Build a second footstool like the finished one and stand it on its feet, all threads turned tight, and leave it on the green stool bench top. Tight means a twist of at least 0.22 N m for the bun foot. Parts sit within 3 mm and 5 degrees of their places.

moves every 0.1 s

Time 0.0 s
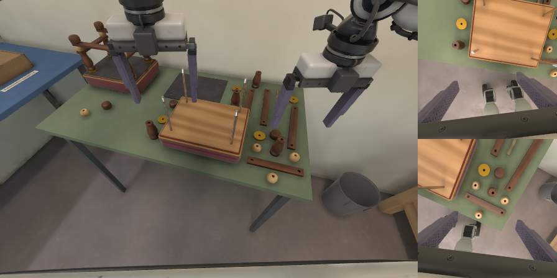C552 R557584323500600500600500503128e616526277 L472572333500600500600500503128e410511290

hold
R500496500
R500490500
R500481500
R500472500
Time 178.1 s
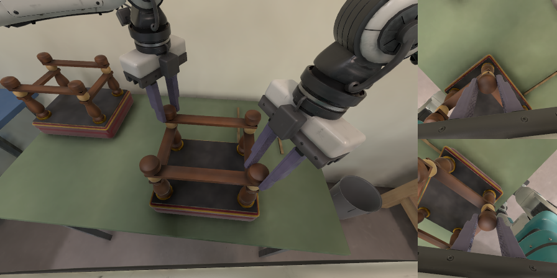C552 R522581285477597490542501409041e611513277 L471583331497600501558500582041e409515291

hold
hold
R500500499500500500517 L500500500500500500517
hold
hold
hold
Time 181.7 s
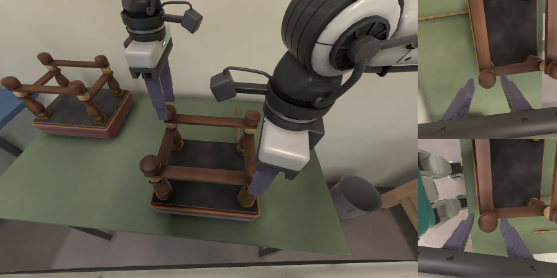C552 R522582286500600500530500595058e598520290 L471579331500600500498500400058e415496284

L500513500500485500500
L500507500500493500500
hold
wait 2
R500500500500500500460 L500500500500500500460
R500500500500500500460 L500500500500500500460
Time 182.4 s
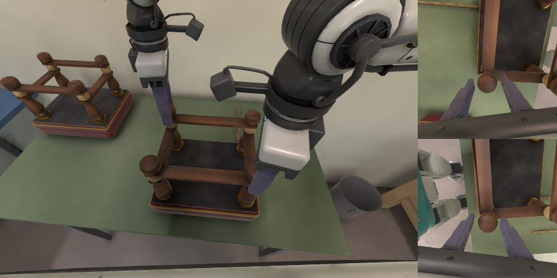C552 R522582286500600500530500595058e598520290 L471582331500600500512500401058e416495284

R500500500500500500460 L500500500500500500460
hold
hold
R500500499500500500460 L500500500500500500460
hold
hold
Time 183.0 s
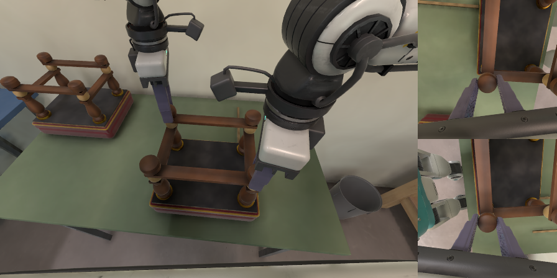C552 R523582286500600500530500595041e598520290 L471582331500600500512500401041e416495284

R500500500500507500500 L500500500500507500500
R500500500500520500500 L501500500500520500500
R500500500500535500500 L501500500500534500500
R500500500500549500500e500490497 L501500500500547499500
R500500500500557500500 L501500500500554499500
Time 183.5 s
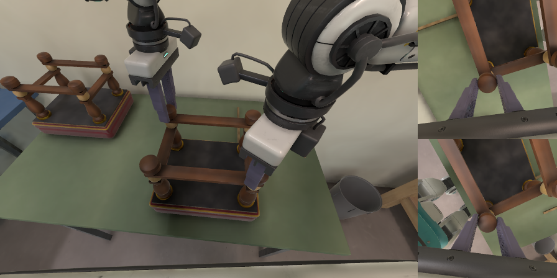C552 R523582286500600500572500569041e598517289 L471582331500600500465500406041e414499285

R500500500499559500500e500488496 L501500499500556499500
R500500500499559500500 L501500499500557500500
R500500500500559500500 L501500499500557500500
R500500500500559500500e500487495 L501500499499557499500
R500500500500559500500 L501500499499557499500
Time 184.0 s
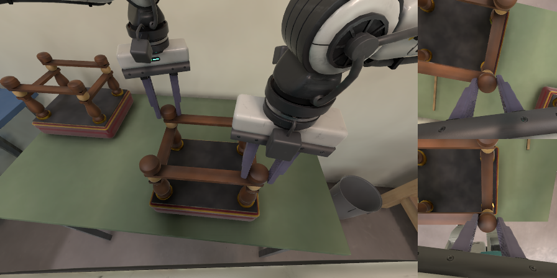C552 R523582286500600500594500466041e598511287 L472582331500600500401500486041e411505288

R500500500500559500500 L500500499500557500500e496508502
R500500500500559500500 L500500499500557500500
R499500500500559500500e498486495 L500500499499557500500
R499500500500559500500 L500500499499556500500
R499500500500559500500 L500500499499556500500
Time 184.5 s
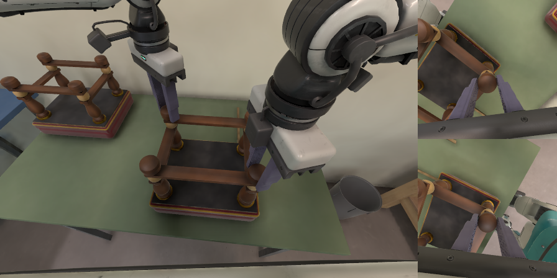C552 R523582286500600500510500401041e597504284 L472583331499600500440500580041e410510289

R499500500500559500500e497486494 L499500499499557499500
R499500500500559500500 L499500499499557499500
R499500501500559500500e496485492 L499500500499557500500e499505501
R499500501500559500500 L499500500499557500500
R499500501500559500500e495484492 L499500500499557500500
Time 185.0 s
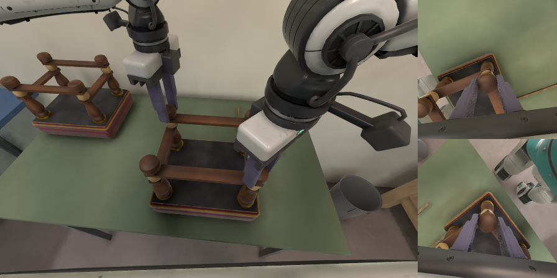C552 R523582286500600500415500447041e595496281 L472582331500600500543500590041e408514290

R499500501500559500500 L499500500499556500500
R500500501500559500500 L499500500500556501500
R500500501500559500500e493482489 L499500501500557501500
R500500501500559500500 L500500501500557500500
R500500501500559500500 L500500501500557500500e500504501
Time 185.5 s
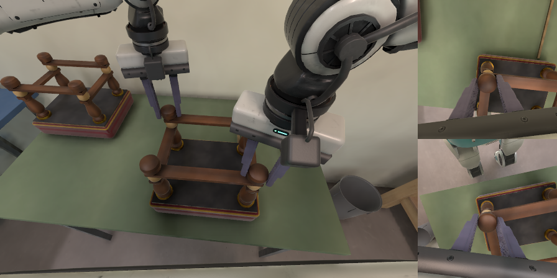C552 R523582286500600499410500543041e592487275 L472583331500600500599500517041e408519291

R500500501500559500500 L500500501500557501500
R500500501500553500500 L500500501500551500500
R500500501500542499500e488484489 L500500501500541500500
R500500501500527499500 L500500501500527500500
R500500501500512500500 L501500501500512500500
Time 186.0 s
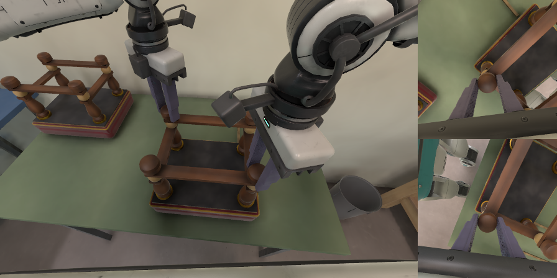C552 R523582286500600500485500599041e587479270 L472583331500600500572500430041e408521292

R500500501500503500500
hold
hold
R500500501500500500511 L501500501500499500511
hold
hold
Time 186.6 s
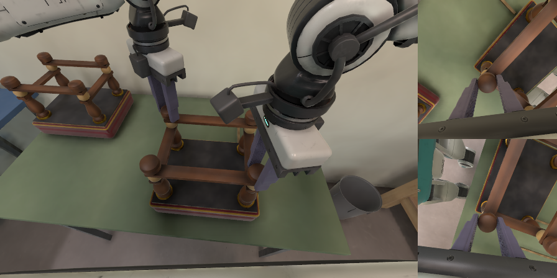C552 R523582286500600500488500599042e586479269 L472583331499600499570500429044e408521292

hold
L500500500
hold
R500500499500492500500 L500500499500493500500
R500500499500479500500 L500500500500480500500
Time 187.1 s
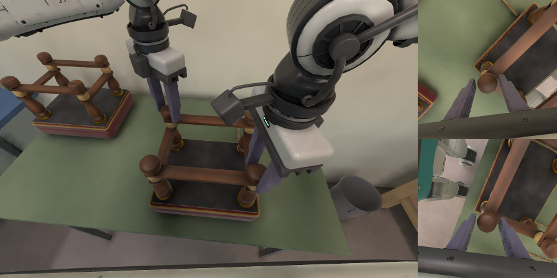C552 R523582286500600500479500598052e587479270 L472582331500600500576500435052e408521292

R500500500500464500500 L500500500500465500500e500495499
R500500500500451500500 L500500500500451500500
R500500500500444500500 L500500500501444500500
R500501500500442500500 L500500500500441500500e500493498
R500501500500441500500e508517511 L500500500500441500500
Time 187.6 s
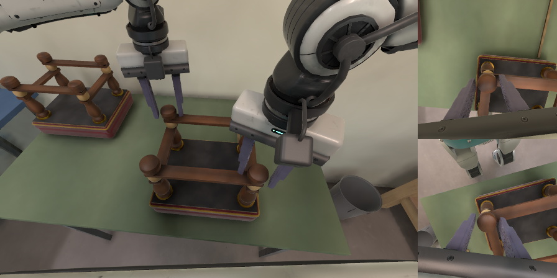C552 R522582286500600500407500537052e592488276 L472582331500600500597500526052e408518291

R500500500500441500500 L500500500500441500500
R500500500500441500500 L500500500500441500500
R500500500500441500500e507515508 L500500500500441500500
R501500500500441501500 L500500500500441500500
R500500500500441500500 L500500499500441500500e502491498
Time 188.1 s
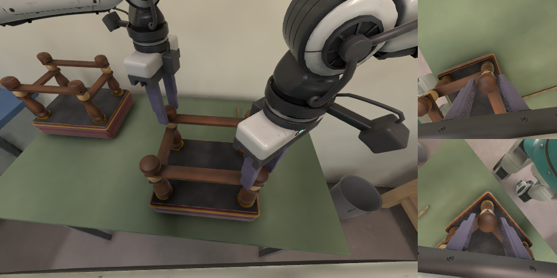C552 R523582286500600500426499433052e596497281 L472583331500600500519500598052e409515290

R500500500500441500500 L500500500500441500500
R500500500500441500500e503512506 L500500500500441500500
R500500500500441500500 L500500500500441500500
R500500500500441500500 L500500500500442500500
R500501500500441500500e502513505 L500500500500442500500e503489497
